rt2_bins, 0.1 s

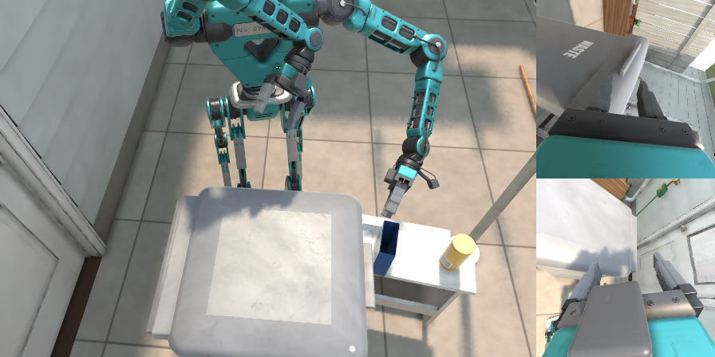R 380 -14 1126, 67 -52 -53, -3 -73 68, 94. L 565 272 883, 76 -58 -28, 28 -9 96, 44. Camera 1102 -142 1919, -56 8 -82, 17 99 -2

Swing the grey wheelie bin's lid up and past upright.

0 128 128 127 128 128 128 0 129 128 126 128 128 128 137
